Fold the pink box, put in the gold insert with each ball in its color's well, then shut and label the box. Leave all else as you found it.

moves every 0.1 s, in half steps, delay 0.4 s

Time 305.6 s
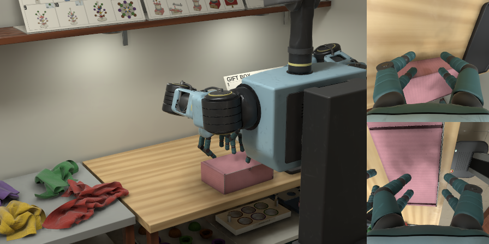C519 R551669678496600506553507415061t519461631i519538631m481538631r481461631e624592693 L529677708529594518580466550046t519531631i519469631m481469631r481531631e497604626

L499472496
R500486498
hold
hold
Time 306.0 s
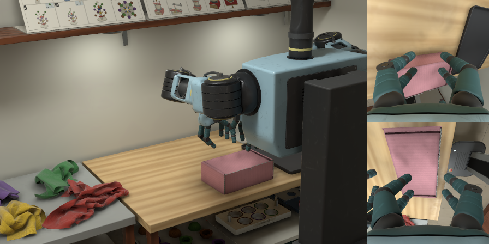C519 R551659678496600506553507415060t519462631i519538631m481538631r481461631e625582693 L529667708529594518580466550046t519531631i519469631m481469631r481531631e497594626

R522494537514502502500 L498496488496482501500t500496500i500504500m500504500r500496500
R542494575527504504500 L497494478490462503500t500495500i500505500r500495500
R559492606537508506500 L494492473486446504500t500495500i500505500m500505500
R564492618541508506500 L494492471486442504500t500495500i500505500m500504500r500495500
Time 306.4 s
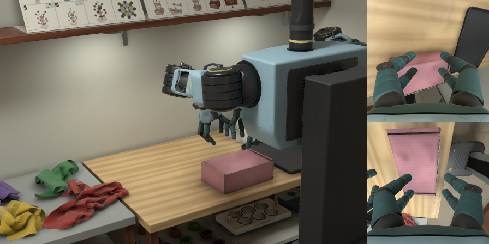C519 R551657678496600506553507415060t519462631i519538631m481538631r481461631e624578693 L529665708529594518580466550046t519531631i519469631m481469631r481531631e498590626

R565492622543508506500 L494492471486440504500t500495500i500505500m500505500r500495500
R565490624543508506500e567490488 L491494469484440502500t500495500i500505500m500504500r500495500
R565492624543508506500 L491494469484440502500t500495500i500505500m500504500r500495500
R567492621543508506500 L491494469484440502500t500495500i500505500m500504500r500495500
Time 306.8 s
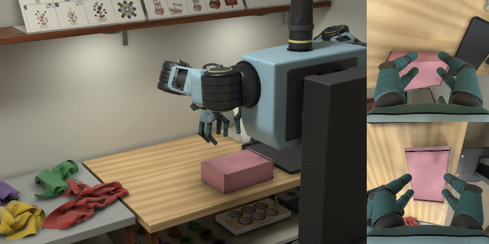C519 R557656690494598519550520416060t519462631i519538631m481538631r481461631e630577693 L528664706524595519568470566037t519526631i519473631m481473631r481527631e495588626

R576494616543508506500 L493494469484440504500t500495500i500505500m500504500r500495500
R585496608542508508500t500506500i500494500m500494500r500506500 L494492471484440504500t500495500i500505500m500504500r500495500
R600502598537508506500t500512500i500488500m500488500r500512500 L494494471484440504500t500495500i500505500m500504500r500495500e511476504
R614506584533506507500t500512500i500488500m500488500r500512500 L492494471486440504500t500495500i500505500m500504500r500495500e511478506
